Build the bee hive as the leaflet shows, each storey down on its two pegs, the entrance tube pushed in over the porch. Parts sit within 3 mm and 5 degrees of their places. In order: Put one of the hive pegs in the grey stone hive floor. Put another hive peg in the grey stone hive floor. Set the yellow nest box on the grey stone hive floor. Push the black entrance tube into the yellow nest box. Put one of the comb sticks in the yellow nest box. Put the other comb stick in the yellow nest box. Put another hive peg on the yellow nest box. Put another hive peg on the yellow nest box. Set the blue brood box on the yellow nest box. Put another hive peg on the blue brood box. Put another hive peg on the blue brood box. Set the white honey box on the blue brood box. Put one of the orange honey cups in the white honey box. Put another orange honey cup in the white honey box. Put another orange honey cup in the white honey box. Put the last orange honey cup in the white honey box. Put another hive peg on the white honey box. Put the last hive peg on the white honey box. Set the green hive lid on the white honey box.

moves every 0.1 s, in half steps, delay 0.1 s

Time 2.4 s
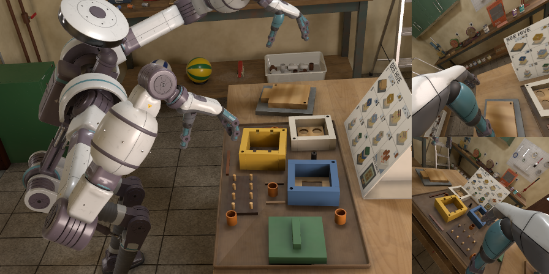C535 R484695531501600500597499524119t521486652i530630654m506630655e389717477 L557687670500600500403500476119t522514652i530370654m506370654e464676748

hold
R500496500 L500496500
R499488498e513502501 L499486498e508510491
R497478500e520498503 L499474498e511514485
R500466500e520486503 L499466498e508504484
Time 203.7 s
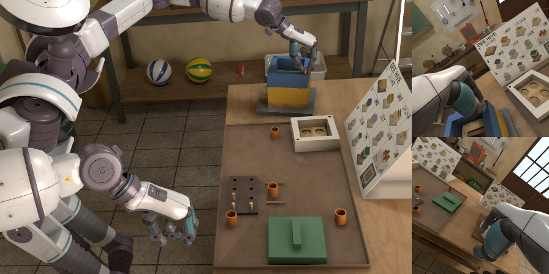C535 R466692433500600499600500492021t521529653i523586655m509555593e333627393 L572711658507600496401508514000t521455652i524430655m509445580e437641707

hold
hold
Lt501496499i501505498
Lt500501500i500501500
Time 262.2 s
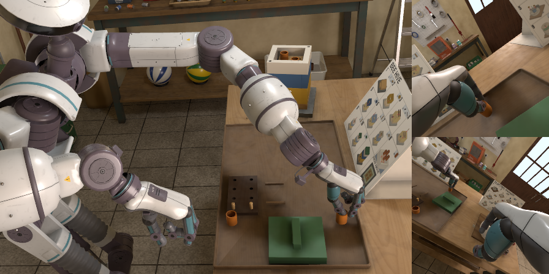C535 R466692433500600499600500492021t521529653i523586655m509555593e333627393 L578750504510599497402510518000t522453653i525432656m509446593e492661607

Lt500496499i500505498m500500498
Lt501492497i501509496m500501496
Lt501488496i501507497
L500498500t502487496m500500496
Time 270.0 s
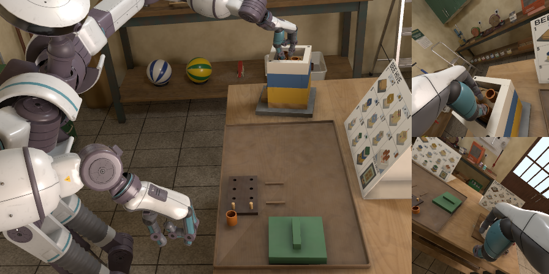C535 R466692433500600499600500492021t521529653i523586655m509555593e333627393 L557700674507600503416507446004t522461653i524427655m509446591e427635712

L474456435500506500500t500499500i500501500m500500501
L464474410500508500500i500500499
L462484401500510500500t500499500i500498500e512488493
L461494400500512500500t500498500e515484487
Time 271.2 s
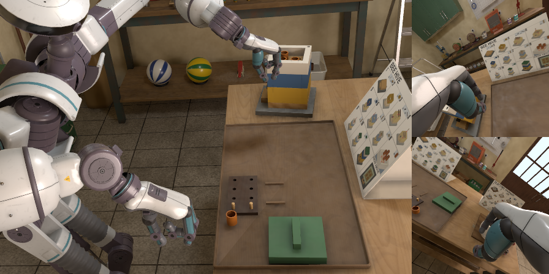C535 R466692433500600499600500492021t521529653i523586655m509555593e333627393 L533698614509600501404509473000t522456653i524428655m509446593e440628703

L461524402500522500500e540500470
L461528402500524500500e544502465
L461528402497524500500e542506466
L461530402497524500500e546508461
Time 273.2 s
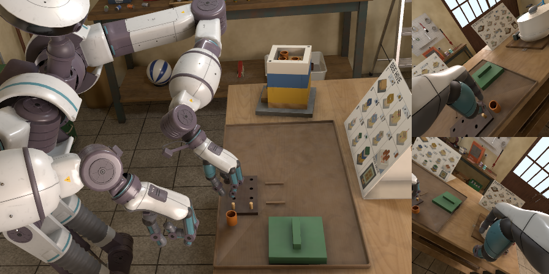C535 R466692432500600499600500492021t521529653i523586655m509555593e333627393 L492735514508600495407509536000t522456653i524428655m509446593e489647633

L498520501
hold
hold
hold
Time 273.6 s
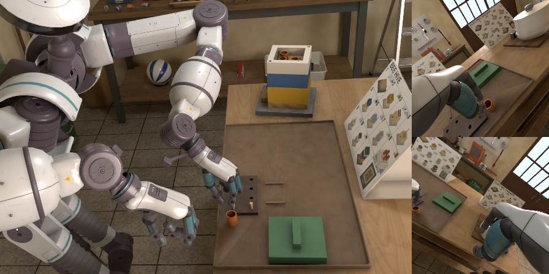C535 R466691433500600499600500492021t521529653i523586655m509555593e333627393 L492739513509599495407510536000t522456653i524428655m509446593e489649633

hold
hold
hold
L498518501
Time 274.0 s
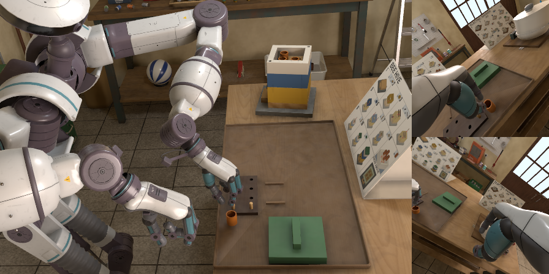C535 R466692433500600499600500492021t521529653i523586655m509555593e333627393 L492739513509599495407510536000t522456653i524428655m509446593e489649633

L497536502501500502500
L497546502e502528496
L500542500e501524494
L499534498e500522497
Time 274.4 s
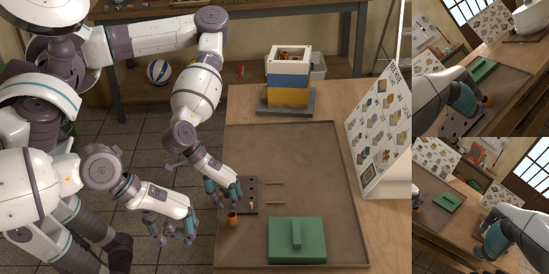C535 R466692433500600499600500492021t521529653i523586655m509555593e333627393 L491747514508600496407509537000t522456653i524428655m509446593e489655632

L499522498e501516502
L500510500e500508500
Le500502500
hold
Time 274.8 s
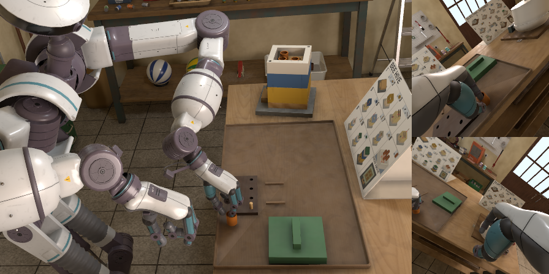C535 R466691433500600499600500492021t521529653i523586655m509555593e333627393 L491750514508600495407509537000t522456653i524428655m509446593e489657631

Lt500499500i500501500
Lt499496500i500504500
Li500505500
Lt500496500i501505500
Lt500496500i500505500
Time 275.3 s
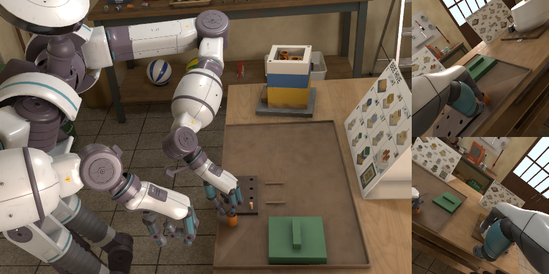C535 R466692433500600499600500492021t521529653i523586655m509555593e333627393 L491750514508600495407509537000t521453653i524431655m509446593e489657631

Lt500498500i500502500
Lt501497499i501504498m500500499
Lt501494497i502508496m500500496
Lt502489496i502508496
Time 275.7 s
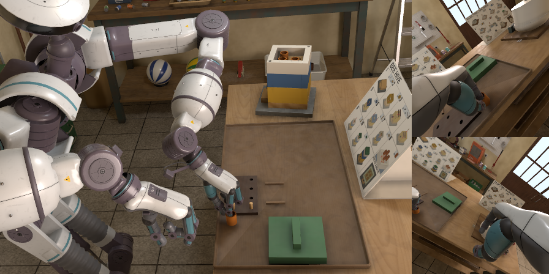C535 R466692433500600499600500492021t521529653i523586655m509555593e333627393 L491750514508600495407509537000t521454654i525435655m509446592e489657631

Lm500500496
Lt501489497i501510497m500500496
Lm500500496
Lt501491498m500500496
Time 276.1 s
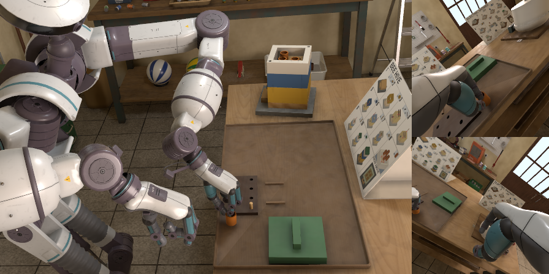C535 R466692433500600499600500492021t521529653i523586655m509555593e333627393 L491750514508600495407509537000t521450652i525433655m509446587e489657631

L500498500
L501482502i502511496m500500496
L504462505
L511444522500496500500m500500496e495454531
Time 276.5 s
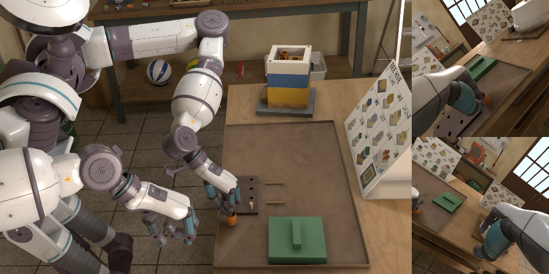C535 R466692433500600499600500492021t521529653i523586655m509555593e333627393 L491748514508600495407509537000t521451653i525434655m509446582e489655633

L519434546500494500500e487442549
L527432564500492500500t502490497m500499498e479442573
L533434575500492500500e470446581
L535440581501490502500e465452585
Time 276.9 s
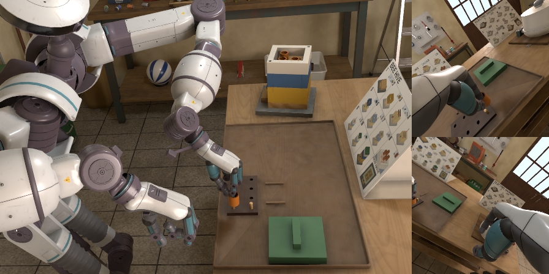C535 R466692433500600500600500492021t521529653i523586655m509555593e333627393 L496734525509600495406510532000t521451653i525434655m509445579e485643647

L536442583501490502500e460454584
L535448586500488500500e455460585
L538448586500488500500e451460578
L537452587501486502500e450466577
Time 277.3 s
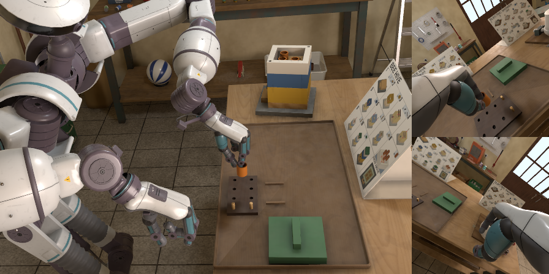C535 R466692433500600500600500492021t521529653i523586655m509555593e333627393 L504721543509600496403510524000t521451653i525434655m509445579e475634665

L538454589502484499500e449470572
L538458589502482499500e450478567
L541456589500482500500e446476562
L541458589501480502500
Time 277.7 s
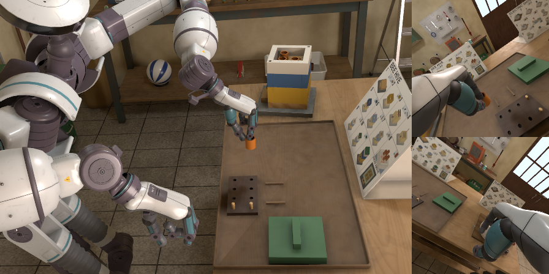C535 R466692433500600500600500492021t521529653i523586655m509555593e333627393 L512711563510599497401510512000t521451653i525434655m509445579e463628681

L539460590503480500500
L539462590502480499500e449490552
L540462592500478500500e450488547
L540464592500476500500e456490538
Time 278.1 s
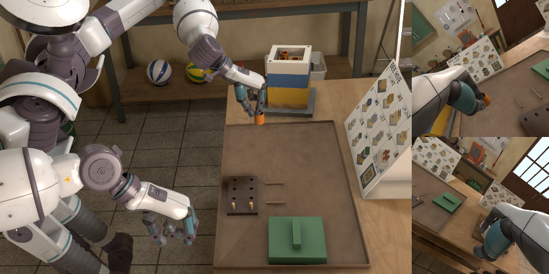C535 R466692433500600500600500492021t521529653i523586655m509555593e333627393 L521703583510600498401510497000t521451653i525434655m509445579e451626692

L540466592502476499500e457496536
L543466592503478500500e461496531
L541470594503478500500e465496526
L541472594502478499500e465496526
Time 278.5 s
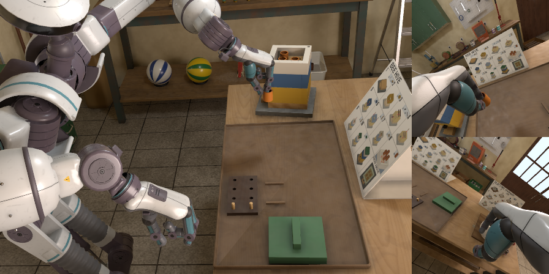C535 R466692433500600500600500492021t521529653i523586655m509555593e333627393 L530695603509600500402509480000t521451653i525434655m509445579e442625700

L541472594502478499500e469502522
L541472594500480500500e469502522
L540478595500482500500t503490496e471506521
L544476597502482499500e476500515
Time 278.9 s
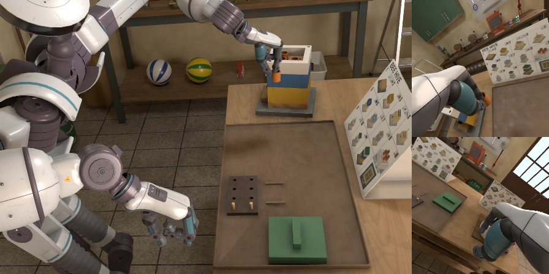C535 R466691433500600499600500492021t521529653i523586655m509555593e333627393 L539689624509600501407509465000t521451653i525434655m509445579e435626705

L541486596503482500500e481506514
L543484595502484499500e481506514
L544486597502486499500e484506512
L542492598502488499500e486502508
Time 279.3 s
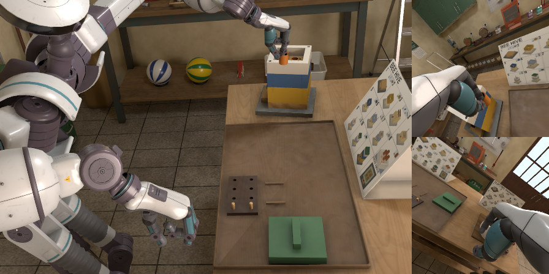C535 R466691433500600499600500492021t521529653i523586655m509555593e333626393 L549685645509600503412509454000t521451652i525434655m509445579e431627708

L542498598502488499500
L542502598502490499500
L543506595500490497500
L538530589502492499500e498512504
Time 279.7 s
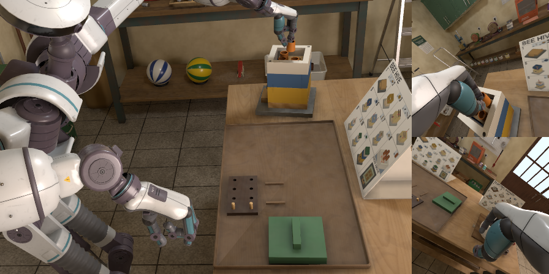C535 R466691433500600499600500492021t521529653i523586655m509555593e333627393 L558684667508600504416509447000t521451652i525434655m509445579e430630709

L534542577502494499500
L523552548502494499500
L507564520
L502552503
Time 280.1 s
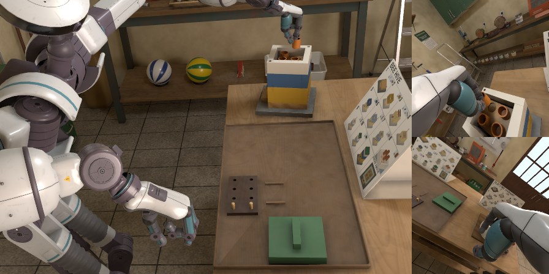C535 R466692433500600499600500492021t521529653i523586655m509555593e333627393 L564694681508600504419509443000t521451652i525434655m509445579e431634709

L500538500e503510500
L499520498
hold
hold
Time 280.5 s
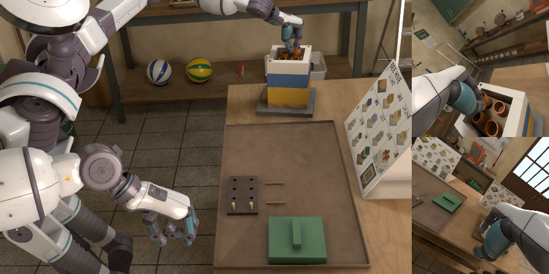C535 R466691433500600499600500492021t521529653i523586655m509555593e333627393 L564701681509600505419510443000t521451652i525434655m509445579e431635709

hold
hold
L500502500499500498500
L500504500500500497500
L500506500
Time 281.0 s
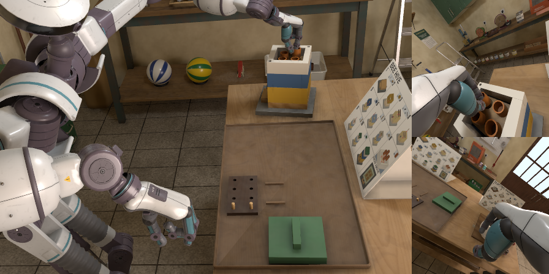C535 R466692433500600499600500492021t521529653i523586655m509555593e333627393 L564701681510599505419511443000t521451652i525434655m509445579e431635710

L499506498503500498500
L499506498
L499506498502498496500
L500508500
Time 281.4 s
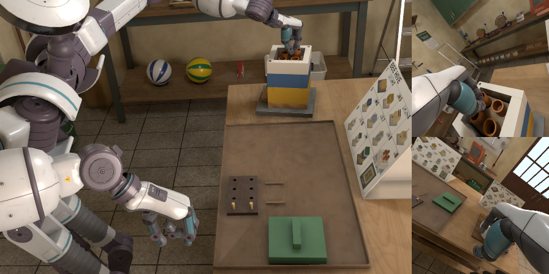C535 R466692433500600499600500492021t521529653i523586655m509555593e333627393 L564703681512599507419513442000t521451652i525434655m509445579e431636710

L500510500502500499500
L500508500t503491497
L500508500
L500510500
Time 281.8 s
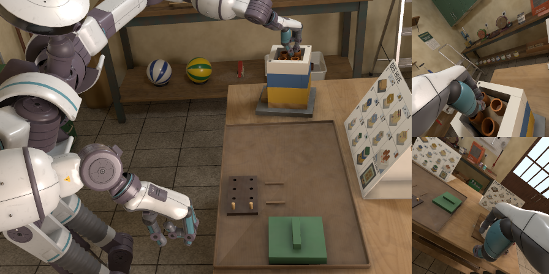C535 R466692433500600499600500492021t521529653i523586655m509555593e333627393 L564704681512599507420514442000t522451653i525434655m509445579e431637710

L500510500
L500508500
hold
hold
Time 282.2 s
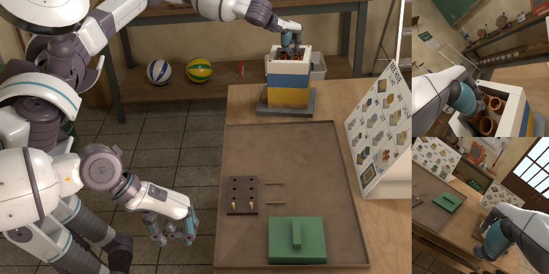C535 R466692433500600499600500492021t521529653i523586655m509555593e333627393 L564706681512599507420514442000t522451652i525434655m509445579e431637710

Lt502493498i501508497
Lt501498499i500503499
Lt500501500i500499500
hold
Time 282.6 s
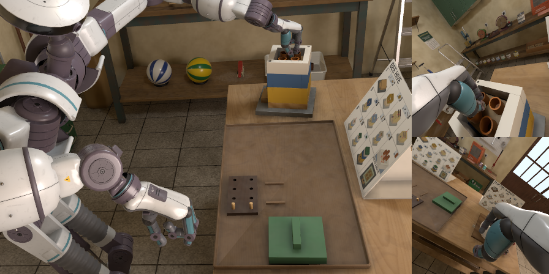C535 R466692433500600499600500492021t521529653i523586655m509555593e333627393 L564706681512599507420514442000t521452653i525433655m509445579e431637710

Lt500501500i500499500
Li500499500
Lt501503500i500497500
Lt501504500i500496500
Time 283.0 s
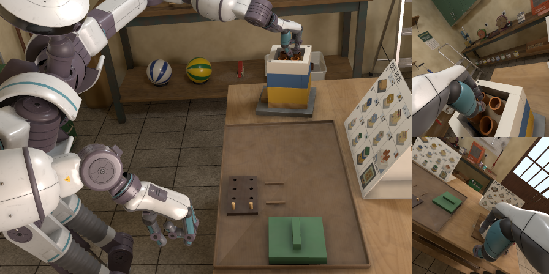C535 R466692433500600499600500492021t521529653i523586655m509555593e333627393 L564706681512599507420514442000t521454653i525432655m509445579e431638710

Lt500503500m500500501
Li499497500m500501506
L500496500m500500506
L499482498m500503507
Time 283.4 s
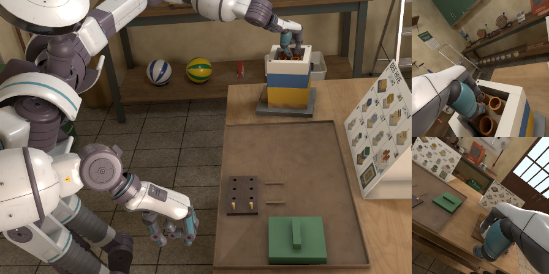C535 R466692433500600499600500492021t521529653i523586655m509555593e333627393 L564706681512599507420514442000t522457653i524428655m509445584e431637710

L496464495t500502501i500497500m500500508e497484500
L491450482500502500500t500505501i499494500e494476499
L484446462500506500500t500506501i499494500e493478500
L476452433500510500500t500505500m500500502e496480498
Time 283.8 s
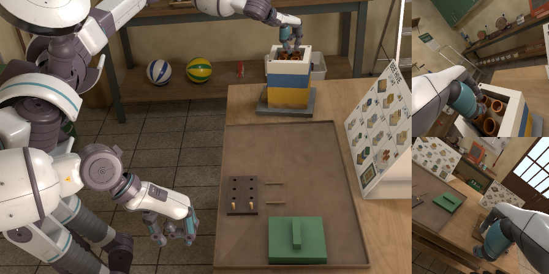C535 R466691433500600499600500492021t521529653i523586655m509555593e333627393 L562696677513599507418515444006t521461654i523423655m509446591e430633710

L471472412500512503500i500498500e505486496
L471486402500514503500e510488490
L469498401500516503500e513490491
L467504400500518503500e515492489
